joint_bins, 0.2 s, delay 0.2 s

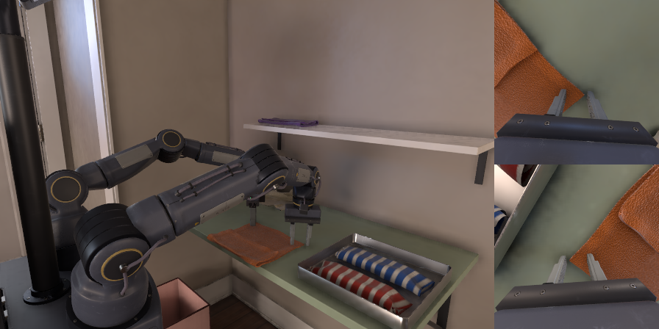R joints 3 71 22 43 -41 75 -26, 659 -144 16, -3 3 -100, -71 70 4, 39. L joints -4 75 19 39 -37 76 -23, 659 88 16, -3 -3 -100, 70 71 -5, 40. Torso joints 460. Base. Camera -90 -755 489, 63 74 -22, 76 -65 -1

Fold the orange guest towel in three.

128 129 128 127 128 128 128 80 128 129 128 127 128 128 128 81 128 128 128 128
